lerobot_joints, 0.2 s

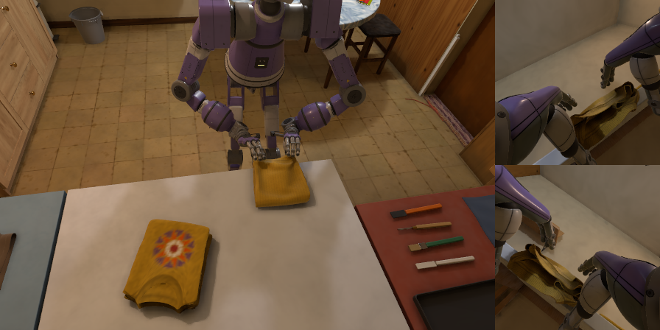R joints 22 28 -58 96 -117 -60 123, 408 -42 805, 94 15 -32, 30 14 94, 96, tips 15 -12 123, 21 106 124, 4 106 125, -13 107 122. L joints 52 39 -102 99 -92 -90 119, 397 80 805, 94 -13 -32, -30 13 -95, 96, tips 16 12 123, 21 -106 124, 4 -106 126, -13 -107 121. Torso joints 421. Base. Camera 1105 -203 1695, -61 10 -79, 10 99 5
{"right_j1.pos": 21.6, "right_j2.pos": 28.2, "right_j3.pos": -58.3, "right_j4.pos": 96.3, "right_j5.pos": -117.1, "right_j6.pos": -59.5, "right_j7.pos": 123.3, "right_grip.pos": 100, "right_thumb_x.pos": 15.2, "right_thumb_y.pos": -12.1, "right_thumb_z.pos": 123.0, "right_index_x.pos": 20.9, "right_index_y.pos": 105.8, "right_index_z.pos": 124.2, "right_middle_x.pos": 4.2, "right_middle_y.pos": 106.0, "right_middle_z.pos": 125.4, "right_ring_x.pos": -12.7, "right_ring_y.pos": 106.8, "right_ring_z.pos": 121.6, "left_j1.pos": 52.0, "left_j2.pos": 38.7, "left_j3.pos": -102.4, "left_j4.pos": 98.9, "left_j5.pos": -91.8, "left_j6.pos": -89.7, "left_j7.pos": 118.7, "left_grip.pos": 100, "left_thumb_x.pos": 15.5, "left_thumb_y.pos": 11.7, "left_thumb_z.pos": 122.7, "left_index_x.pos": 21.4, "left_index_y.pos": -105.8, "left_index_z.pos": 124.0, "left_middle_x.pos": 4.3, "left_middle_y.pos": -106.2, "left_middle_z.pos": 125.7, "left_ring_x.pos": -12.9, "left_ring_y.pos": -106.8, "left_ring_z.pos": 121.4, "t1.pos": 421.0, "forward.pos": 0.0, "left.pos": 0.0, "turn_left.pos": 0.0}

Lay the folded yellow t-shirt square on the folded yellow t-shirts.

{"right_j1.pos": 23.1, "right_j2.pos": 27.6, "right_j3.pos": -58.0, "right_j4.pos": 95.1, "right_j5.pos": -116.8, "right_j6.pos": -59.0, "right_j7.pos": 124.0, "right_grip.pos": 100, "right_thumb_x.pos": 15.2, "right_thumb_y.pos": -12.2, "right_thumb_z.pos": 123.2, "right_index_x.pos": 21.1, "right_index_y.pos": 105.9, "right_index_z.pos": 124.4, "right_middle_x.pos": 4.3, "right_middle_y.pos": 106.2, "right_middle_z.pos": 125.4, "right_ring_x.pos": -12.0, "right_ring_y.pos": 106.3, "right_ring_z.pos": 121.4, "left_j1.pos": 52.8, "left_j2.pos": 38.4, "left_j3.pos": -101.7, "left_j4.pos": 97.7, "left_j5.pos": -91.4, "left_j6.pos": -88.9, "left_j7.pos": 119.5, "left_grip.pos": 100, "left_thumb_x.pos": 15.3, "left_thumb_y.pos": 11.0, "left_thumb_z.pos": 123.1, "left_index_x.pos": 20.9, "left_index_y.pos": -105.2, "left_index_z.pos": 124.3, "left_middle_x.pos": 4.0, "left_middle_y.pos": -106.3, "left_middle_z.pos": 125.2, "left_ring_x.pos": -12.8, "left_ring_y.pos": -106.9, "left_ring_z.pos": 121.3, "t1.pos": 420.9, "forward.pos": 0.0, "left.pos": 0.0, "turn_left.pos": 0.0}
